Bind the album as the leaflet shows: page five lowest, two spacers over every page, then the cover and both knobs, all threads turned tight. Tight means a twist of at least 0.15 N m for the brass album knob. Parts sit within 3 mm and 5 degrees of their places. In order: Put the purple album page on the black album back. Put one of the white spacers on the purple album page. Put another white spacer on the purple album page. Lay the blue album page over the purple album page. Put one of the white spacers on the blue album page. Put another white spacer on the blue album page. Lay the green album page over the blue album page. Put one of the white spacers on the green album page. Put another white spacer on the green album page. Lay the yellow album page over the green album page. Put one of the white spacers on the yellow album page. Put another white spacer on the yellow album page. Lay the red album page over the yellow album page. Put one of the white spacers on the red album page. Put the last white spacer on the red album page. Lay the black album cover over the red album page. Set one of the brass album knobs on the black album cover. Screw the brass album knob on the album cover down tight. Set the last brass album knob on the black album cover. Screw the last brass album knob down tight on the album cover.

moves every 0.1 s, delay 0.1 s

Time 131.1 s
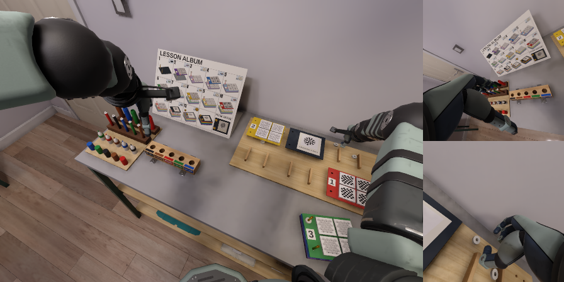C551 R637654376503600506557493582019t514518590i514562591m505537562r492533555e590563306 L462577329500600500522500402080t513510603i518411604m503411605r489410602e429509251

hold
hold
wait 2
R498498500
hold
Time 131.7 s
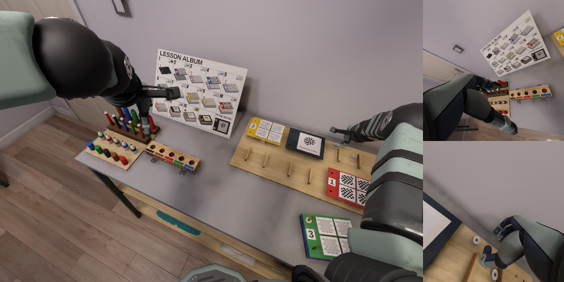C551 R637654376504600506557493582019t514518590i514562591m505537562r492533555e590563307 L462577329500600500522500402080t513510603i518411604m503411605r489410602e429509251

hold
hold
R496508501500500501500
R493517504499500501500
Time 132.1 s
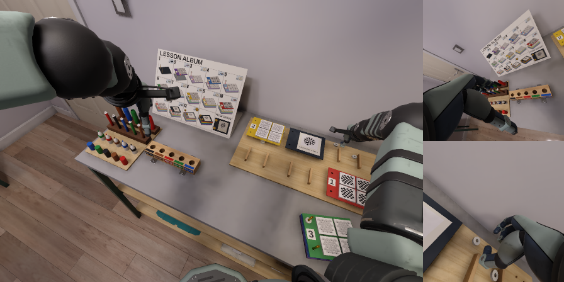C551 R636654377503600506557493582019t514518590i514562591m505537562r492533555e590564307 L462577329500600500522500402080t513510603i518411604m503411605r489410602e429509251

R494519503
R497516500
R499512498
R499507498
